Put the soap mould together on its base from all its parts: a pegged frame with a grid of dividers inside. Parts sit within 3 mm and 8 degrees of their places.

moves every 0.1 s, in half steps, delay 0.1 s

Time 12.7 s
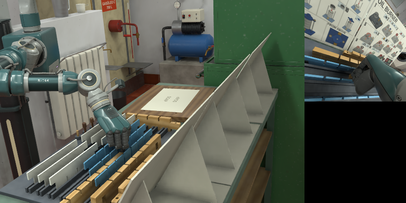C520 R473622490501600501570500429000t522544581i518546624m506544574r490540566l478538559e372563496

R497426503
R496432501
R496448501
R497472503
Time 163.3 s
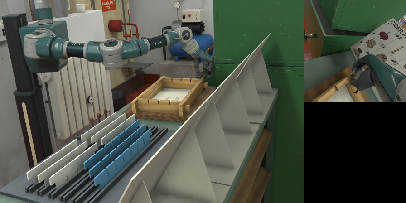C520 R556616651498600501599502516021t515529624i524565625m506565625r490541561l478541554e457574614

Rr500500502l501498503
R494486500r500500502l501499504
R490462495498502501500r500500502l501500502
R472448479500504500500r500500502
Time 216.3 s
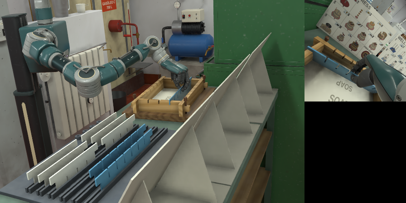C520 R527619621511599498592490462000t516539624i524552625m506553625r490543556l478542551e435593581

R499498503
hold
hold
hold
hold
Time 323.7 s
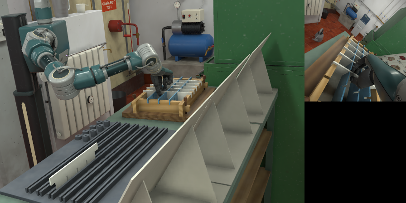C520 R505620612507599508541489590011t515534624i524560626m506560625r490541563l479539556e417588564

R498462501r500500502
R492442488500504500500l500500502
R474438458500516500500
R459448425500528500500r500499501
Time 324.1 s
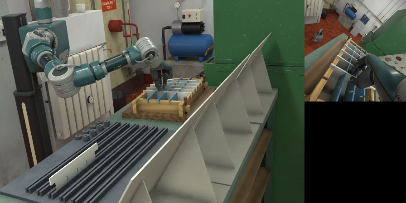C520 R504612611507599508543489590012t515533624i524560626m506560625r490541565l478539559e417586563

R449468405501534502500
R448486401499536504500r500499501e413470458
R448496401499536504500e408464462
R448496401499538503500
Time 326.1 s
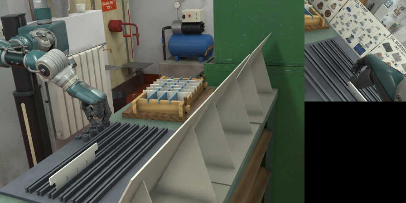C520 R453607505503600501598497481012t515533624i524560626m506560625r490540566l478539559e358552551

R450516403499536503500
R457528417499532504500
R470542446499522503500
R485544473498512501500
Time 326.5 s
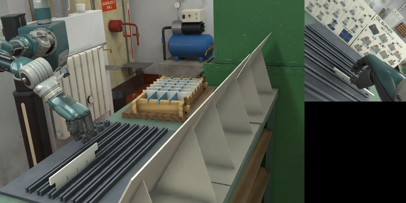C520 R444611486501600501591499459012t515533624i524560626m506560625r490540566l478539559e359553550

R494526494
hold
hold
hold
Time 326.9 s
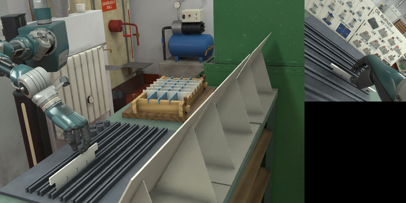C520 R443616484501600500590499456012t515533624i524560626m506560625r490540566l478539559e360555550

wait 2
Re503518497
hold
Re505524494
R499500503
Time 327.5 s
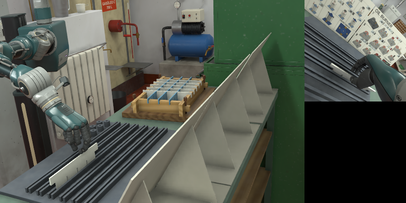C520 R443616484502600500590498456012t515533624i524560626m506560625r490540566l478539559e360556550

hold
hold
hold
R497510505e506514498
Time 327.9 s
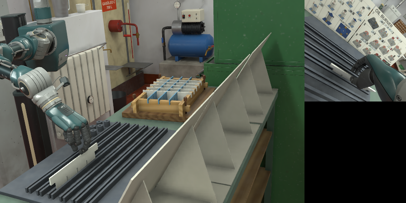C520 R443616484501600500590499456012t515533624i524560626m506560625r490540566l478539559e360558549

R495522506e504516499
R497530505
R499526504
R499518504
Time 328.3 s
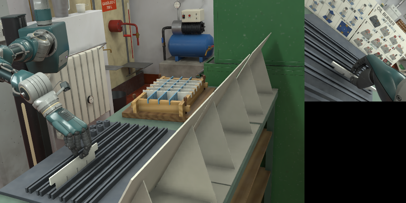C520 R442621484501600500590499456012t515533624i524560626m506560625r490540566l478539559e360559550

R499506503500500500500
hold
Rt500503500i500496500m500497500
Rt500505500i500494500m500495500
Ri500494500m500495500
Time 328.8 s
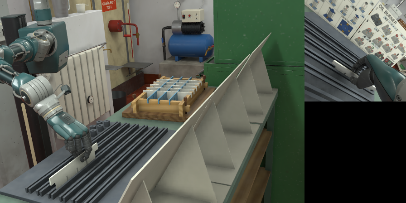C520 R442623484501600500590499456011t515533624i524560626m506560625r490540566l478539559e360560549

Rt500505500i499493500m500494500
Rt500504500m500495500
Rt500502499i499497499m500499499
Rt501508497i499496498m500498498r500500498l501500499
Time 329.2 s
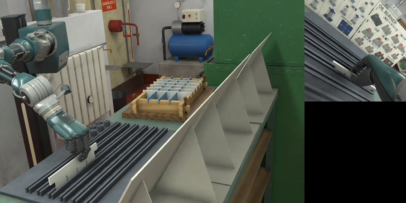C520 R442622484501600500590499456002t515537625i524554627m506554626r490540566l478539559e360560549

Rt502514495i499494497m499496497r500500497l501500497
Rt502516494i499495497m499495497
Rt502518494i499494497m500494497r500500497
Rm500495498r500500497l501500498
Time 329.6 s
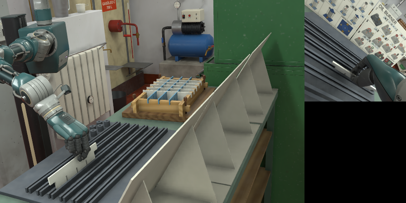C520 R442622484501600500590499456000t515537625i524551626m506552624r490540564l479540557e360560549

Rt502516494l501501498
Rr500500497l500500498
R499492504l500500498
R497470505r500501497l500500498
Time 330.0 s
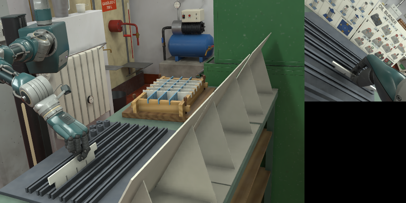C520 R442622484501600500590499456000t515537625i524551626m506552624r490540560l479540555e360560549

R497440505
R497408505
R502392512500496500500i498496498r500501498l500501498
R515402539500486500500
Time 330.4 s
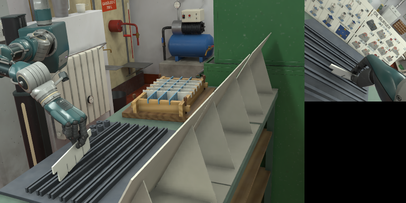C520 R443609484501600500590499456000t514537624i524550625m506553625r490541558l479540553e359558550

R533426569502472499500
R544456591502464499500i499496498m500493497r499502499l500501500
R549478600500460500500
R550492604499460498500
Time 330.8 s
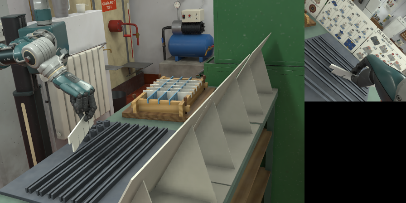C520 R449596498502600500597499475000t514537624i523550625m507553625r490542556l478541551e358558550

R552496603501460497500
R552498603501458497500
R552498603502458499500
R550498604502458499500
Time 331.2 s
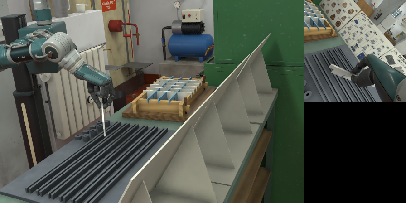C520 R460596519502600501600498504000t514537624i523550625m507553625r490543556l478542551e360559550

R549498602502460499500
R549498602501460497500
R550498604499460498500
R550500604499460498500
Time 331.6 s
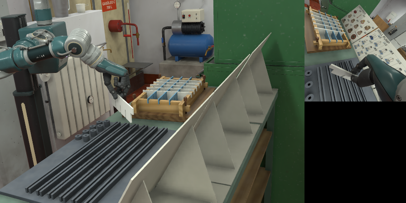C520 R470595540503600502595497532000t514537624i523550625m507553625r490543556l478542551e368563548

R550498604502460499500
R549498602502458499500e574524502
R549498602502458499500t504517495i499497499m498492496
R550498604499460498500
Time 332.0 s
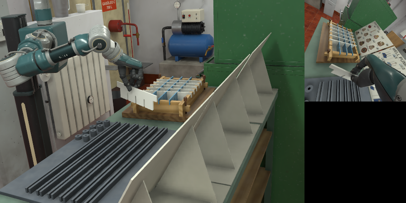C520 R481595561502600503582496558000t514537624i523550625m507553625r490543556l478542551e381568548

R550500604500460500500
R550498604502460499500
R549500602502460499500
R547504603501460497500
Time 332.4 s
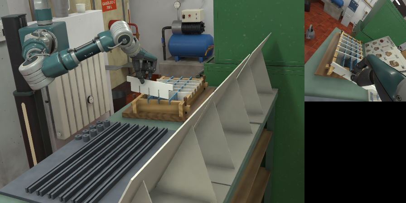C520 R491595582501600504562496578000t515538625i523551626m506553625r490543556l478542551e399573552

R547508601501460497500
R539518582499468498500
R527524559499478498500e548506527
R512516530500488500500
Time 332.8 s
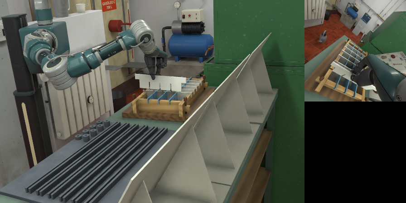C520 R500598600502600505540495591000t515538625i523552626m506553625r490543556l478542551e416577560

R502504512
hold
hold
R501514502498506494500t502516494i499495497m500493496
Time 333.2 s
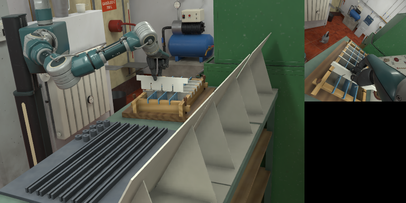C520 R501600603501600505537495593000t515538625i524552626m506553625r490543556l478542551e419577561

R501524504498510492500
R499520503
hold
R499500503499500498500
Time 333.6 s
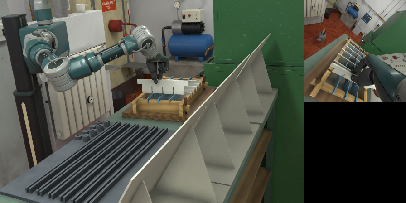C520 R501603603504600504541494591000t514538625i524551626m506553625r490543556l478542551e416579560

hold
R499498503
hold
R499498503500506500500
R499500503500510500500
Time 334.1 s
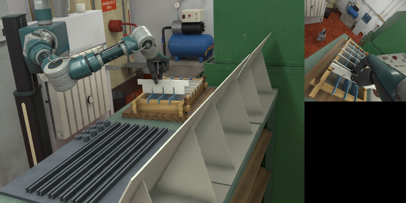C520 R502603603505600504541494591000t514538625i524551626m506553625r490543556l478542551e416579560

R499504503
R499506503
R499510503
R497512503
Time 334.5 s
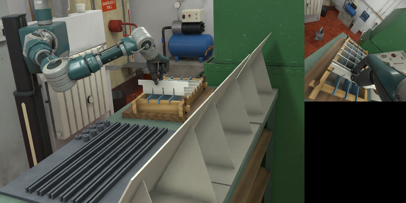C520 R502605603505600504545494589000t514538625i524551626m506553625r490543556l478542551e415579560

R497512503
R497510503
R499508503
R499510503
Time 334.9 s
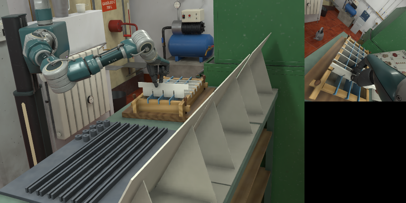C520 R502607603505600504545494589000t514538625i524551626m506553625r490543556l478542551e415580560

R499510503
R499512503
R499510503
R497510503i499497498
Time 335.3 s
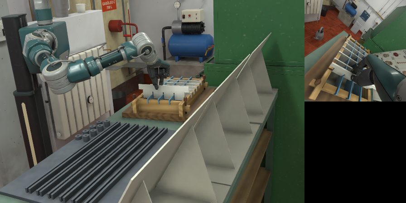C520 R502609603505600504545494589000t514538625i524551626m506553625r490543556l478542551e414581560

R497510503
R499510503
R499510503
R499510503
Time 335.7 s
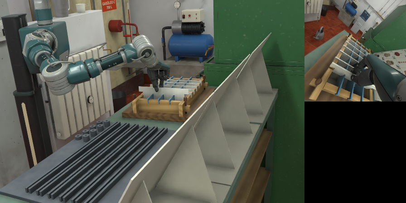C520 R502612603505600504545494589000t514538625i524551626m506553625r490543556l478542551e414582560

R499512503
R499510503
R497510503
R497510503
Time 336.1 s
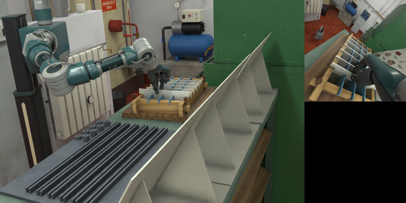C520 R502614603505600504545494589000t514538625i524551626m506553625r490543556l478542551e414583560

R499510503
R499510503
R499510503
R497512503
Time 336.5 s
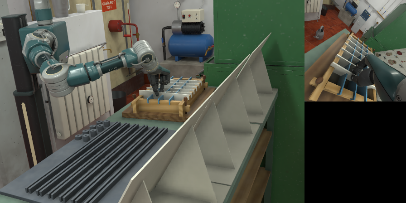C520 R502617603505600504545494589000t514538625i523551626m506553625r490543556l478542551e413584560

R499512503
R499510503
hold
hold
